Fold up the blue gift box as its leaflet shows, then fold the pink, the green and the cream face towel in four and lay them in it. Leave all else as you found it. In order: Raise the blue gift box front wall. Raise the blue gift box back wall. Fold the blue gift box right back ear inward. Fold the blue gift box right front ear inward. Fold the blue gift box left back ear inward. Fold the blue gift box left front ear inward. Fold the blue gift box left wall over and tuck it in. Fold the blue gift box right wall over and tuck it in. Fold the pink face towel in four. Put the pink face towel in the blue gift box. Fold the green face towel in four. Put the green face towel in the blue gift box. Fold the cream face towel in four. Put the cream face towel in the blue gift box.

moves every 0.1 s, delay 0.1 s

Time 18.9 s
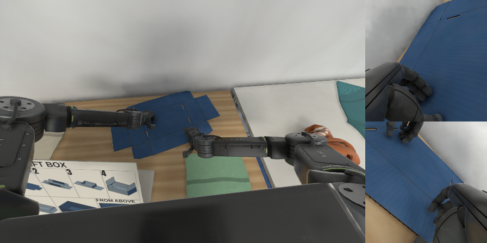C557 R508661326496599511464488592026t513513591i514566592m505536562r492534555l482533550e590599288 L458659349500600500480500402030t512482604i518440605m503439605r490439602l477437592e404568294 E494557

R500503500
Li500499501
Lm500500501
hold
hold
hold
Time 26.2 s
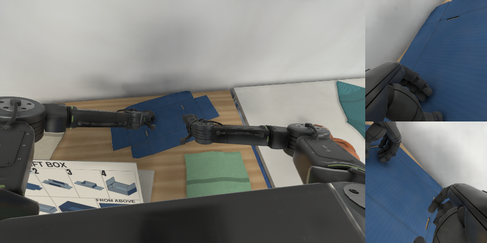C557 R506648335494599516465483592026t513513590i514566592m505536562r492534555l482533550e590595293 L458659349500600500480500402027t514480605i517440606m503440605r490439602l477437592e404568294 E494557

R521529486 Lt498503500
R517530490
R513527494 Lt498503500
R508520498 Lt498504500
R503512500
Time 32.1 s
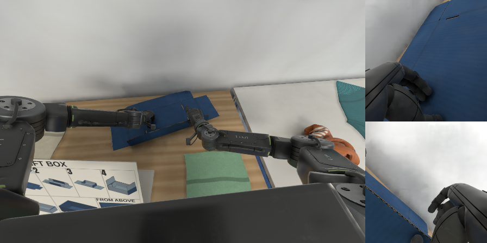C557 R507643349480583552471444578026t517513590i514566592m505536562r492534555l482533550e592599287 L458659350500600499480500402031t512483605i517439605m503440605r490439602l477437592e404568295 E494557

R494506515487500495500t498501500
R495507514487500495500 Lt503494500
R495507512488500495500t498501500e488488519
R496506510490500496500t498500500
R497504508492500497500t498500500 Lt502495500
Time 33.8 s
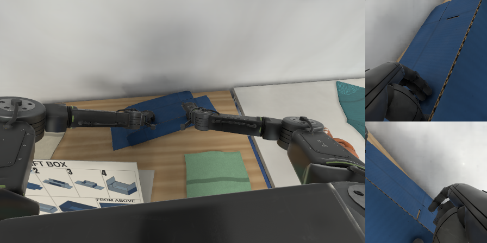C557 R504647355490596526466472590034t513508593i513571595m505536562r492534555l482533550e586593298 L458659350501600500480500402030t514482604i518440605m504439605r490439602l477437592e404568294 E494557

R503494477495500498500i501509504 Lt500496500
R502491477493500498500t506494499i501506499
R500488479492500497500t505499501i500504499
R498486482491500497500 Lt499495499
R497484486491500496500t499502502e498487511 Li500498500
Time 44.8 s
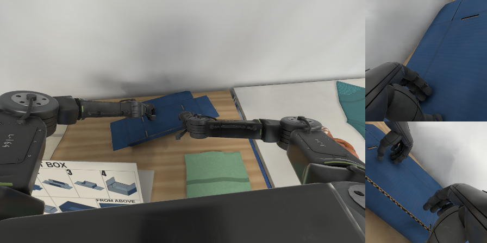C557 R501647340495599514466485593059t513505604i518573605m503580605r489581602l477573592e585593298 L457659362500600500480500402030t513482605i518440605m503440605r490439602l477437592e410568298 E494557

R501502496505499502500t500506500i500494500m500495500r500495500l499499499
Rt500505500i500494500m500495500r500495500l499502499
Rt500504500i500495500m500495500r500495500l499503498 Li500499500
R500500499t500503500i500495500m500495500r500495500l499503498
Rt500503500i500496500m500495500r500495500l499505498 Lt500501500m500499500
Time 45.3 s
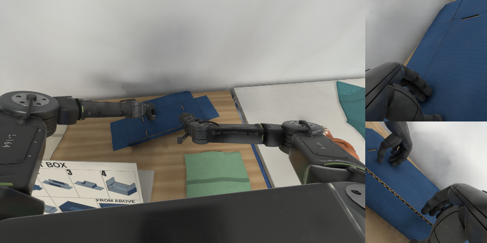C557 R502648339492598520465479591043t513513604i517564605m503572605r490573602l478568593e587595295 L457659362500600500480500402030t513482604i518440605m503440605r490439602l477437592e410568298 E494557

Rt500503500i500496500m500495500r500495500l499507498
Rt500503500i500496500m500495500r500495500l499507498
Rt500503500i500496500m500495500r500495500
Rt500503500i500496500m500495500r500495500 Li500499501
Rt500503500i500496500m500495500r500495500
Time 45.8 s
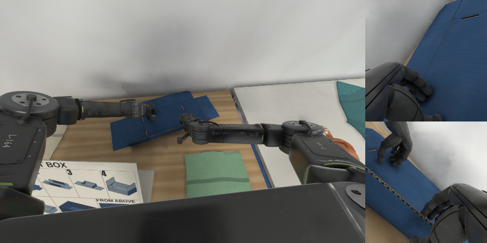C557 R502648339492598520465479591032t513517604i517558605m503564605r490566602l477572593e587595295 L457659362500600500480500402030t513482604i518439605m503440605r490439602l477437592e410568298 E494557

Rt500503500i500496500m500495500r500495500
Rt500503500i500496500m500495500r500495500
Rt500503500i500496500m500495500r500495500 Lt500500501
Rt500503500i500496500m500495500r500495500
Rt500503500i500496500m500495500r500495500
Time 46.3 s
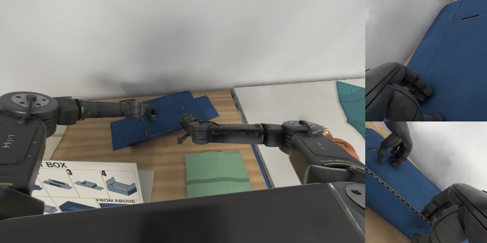C557 R502648339492598520465479591021t513521604i517552605m504557605r490558602l477572592e587595295 L457659362501600500480501402030t512482605i518440606m503439605r490439602l477437592e410569298 E494557

Rt500503500i500496500m500495500r500495500
Rt500504500i500496500m500495500r500495500
Ri500495500m500495500r500495500
Rt500503500i500495500m500495500r500495500
Rt500504500i500495500m500495500r500494500
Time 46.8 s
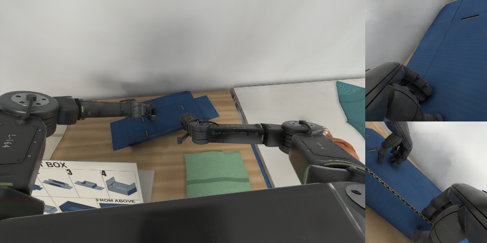C557 R502648339492598520465479591009t513526604i517546605m504549605r490551602l477573592e587595295 L457659362500600500480500402030t512482605i518440606m503439605r490439602l477437592e410568298 E494557

Rm500495500r500494500 Lt500500499
Rt500504500m500495500r500494500 Li500499499
Rt500504500
Rt500503499i500497499m500499499r500494500 L499502498t500496500i500505500m500504500r500504500l500503500
Rt501508497i500494498m500499499 L499497498i500503500r500505500l500504500
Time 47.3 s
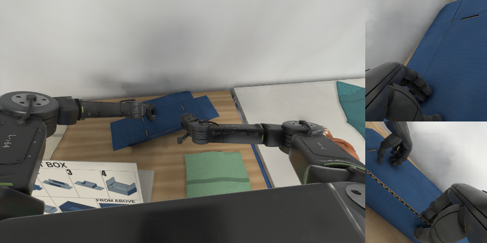C557 R502648339492598519465479591001t513529605i517543606m503543606r490543603l477573592e587595295 L457660362500600500480500402031t512482604i518439605m503439605r490439602l477437592e410568298 E494557

Rt501514495i499491497m500498498r500496499 L499492498i500504500r500505500l500504500
Rt501515495r500496498 L500488499t500496500i500505500m500505500r500505500l500505500
R501500498500501500500t501516495i499492497m500497499 L501486498t500496500i500504500m500505500r500504500l500505500
R502500497 L503489496500501500500t500496500i500504500
R503500495500502500500r501496498 L505493493t500496500i500503500
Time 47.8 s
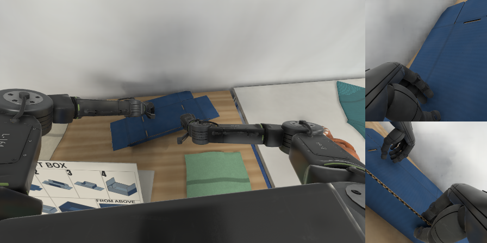C557 R502648338493598519465479591000t513530604i517541605m503542604r489541603l476574592e587595295 L457656361500600500480500402018t513476604i518445605m503446605r490447602l477444592e409566297 E494557

R505500491500503500500 L508496489t501489497i500506498m500503499
R507500487500504500500 L512498484500501500500t500501500i500500501m500501500
R510499483500504500500 L516499479t500494498i500503499m500502499
R511499480500505500500e507502493 L519500475500502500500t499505502i500498501m500499501
R512500477500506500500e508503492 L521500472500502500500t500502501
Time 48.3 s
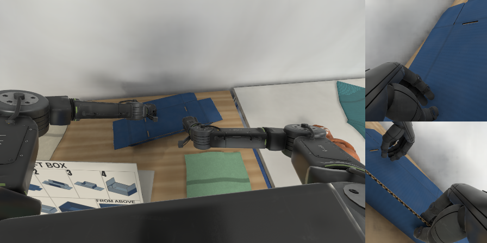C557 R505648334493598520470479593000t513530605i518541605m503542605r489540603l476574592e589596293 L462655355500600500479500402008t513470603i518449605m503449605r490447602l477445592e407566296 E494557

R513500476500507500500 L521500470500503500500
R514500475500507500500 L522500469e501503500
R514500475500507500500 L522500468500503500500e502504500
R514500475500507500500e507508485 L521500468
R512500476500507500500e506521469 L520500468499503500500
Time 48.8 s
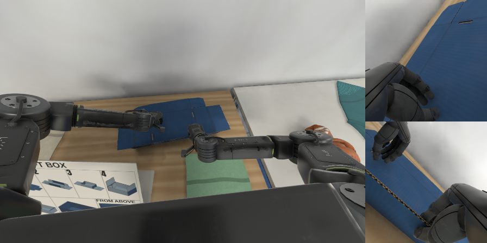C557 R510648324495598520479479595000t513530605i518541605m503542605r489540603l476574592e592597288 L471655343500600501475501403013t513473604i518448605m503448606r490447602l477445592e407568295 E494557

R511499477500506500500e504534449 L518500470
R511500479500506499500e502537439 L517499472500502500500
R511500481500506499500e499531443 L514499476500502500500
R510501485500505499500e498522455 L511500480
R507501489e498513469 L508503486
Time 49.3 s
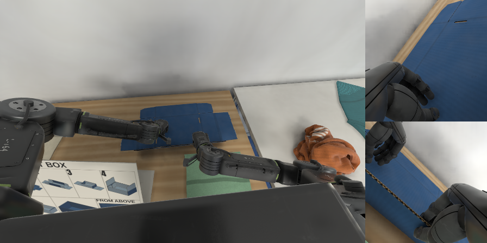C557 R515648315497598520487480597000t513530605i518541605m503541605r489540603l476574592e594609270 L478654331500600500472500404013t513473604i518448605m503448606r490447602l477445592e408571295 E494557

R505500493501502500500e499507481 L505505490
hold
L501502497500501500500
Rt501516494i499493497r502496498
hold
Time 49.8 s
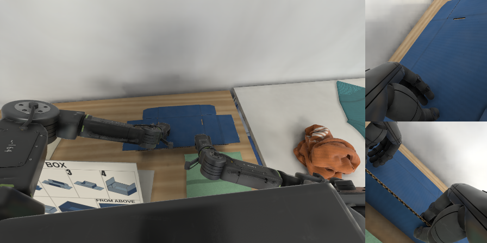C557 R517648313498598521490479597000t513530605i518541605m503541605r489540603l476574592e594612261 L480656328500600500471500404013t513473604i518448605m503448606r490447602l477445592e409573295 E494557

hold
Rt501510496i500496498m500499499r500498499 L505500502
Rt500502499i500499500m500499500r500499500l499500500 L509500505
R500500499t500499500i500501500m500501500r499501500l500501500 L509501505
R500499499t500499500i500502501m500502500r500502500l500502499
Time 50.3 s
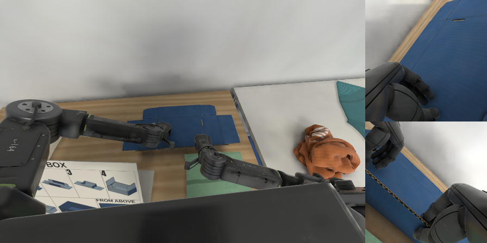C557 R517648313498598521490479597000t513528605i517540605m503541605r490540603l476573592e594612261 L482656329500600500471500404013t513473604i518448605m503448606r490447602l477445592e410573296 E494557

R499493499500501500500t500499500i500503501m500503500r500503500l500503499e492509485 L502502500
R498485499500502500500t500499500i500504501m500504500r500504500l500503499e483518469 L500503499
R498478498500503500500t500495499i500512501m500509500r500510500l500506498e469526451 L500505499
R500473499500504500500t500489500i500512500m500514501r500513500l500510496e457528443 L500505499
R502473505501505499500t500485500i500520500m500517501r500520500l500507497e448525448 L500505499
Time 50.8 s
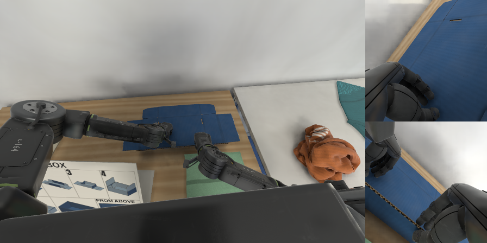C557 R516643313498598520492480598011t513524605i517547606m503548604r489547602l476579590e589617252 L482658330500600500471500404013t513473604i518448605m503448606r490447602l477445592e411574296 E494557

R503475512501506499500t500483500i500519499m500518501r500518500l501504498e444520460 L500505499
R503480520502506499500i500516499m500514500l501503498e450515479 L500505499
R503485523502505499500t500495500r500509499l500504498e459510494 L500505500
R503490524502504500500e470507504 L500505499
R502493521501503500500t500502500e479505508
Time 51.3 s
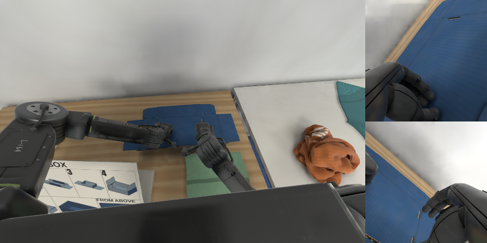C557 R517634320500598521499479598051t512507605i517570605m503570605r489569602l477586587e569625238 L483659330500600500471500404012t513474604i518448605m503448605r490447602l477445592e412576297 E494557

R501496514501502500500t500501500r500501500 Lm500499500
hold
R500499502
L499505499
Rl500499501
Rl500498501 Li500499500
R499500506l500497502
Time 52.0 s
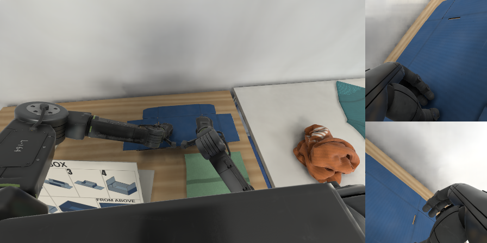C557 R517633325500597522501478597050t512508605i517570605m503570605r489571602l476588586e563626241 L483659330500600500471500404013t513474604i518448605m503448605r490447602l477445592e412576297 E494557

R498500517500499500500l500497502
R497502529l501497502
R495503539499498500500l501496502 Lt500500501
R494505546498498500500l501496502 Li500499501
R493506551498497500500l500496502
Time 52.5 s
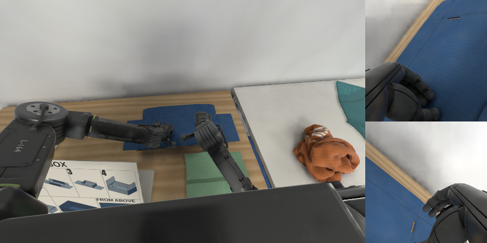C557 R516633333500598522500478598050t512508605i517570605m503570605r489571602l477583588e561627248 L482659330500600500471500404013t513473604i518448605m503448605r490447602l477445592e412576297 E494557

R492509554497497500500l500496502
R492512555495497500500l500496501
R491514553494497500500l500496501e493486550
R491515550494497500500l500497501e502481552 Lt500501500
R492515545495497500500l500497501e508478549
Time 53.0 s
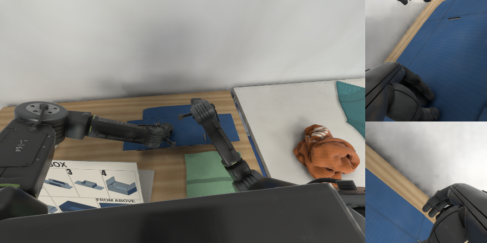C557 R513638355500599515496485599050t512508605i517570605m503570605r489571602l477576591e555623267 L483659330500600500471500404013t513473605i517448606m503448605r490447602l477445592e412576297 E494557

R494514539495498501500e507478543
R497511528e505483531
R498506515498499501500 Li501498500
hold
Li501497500
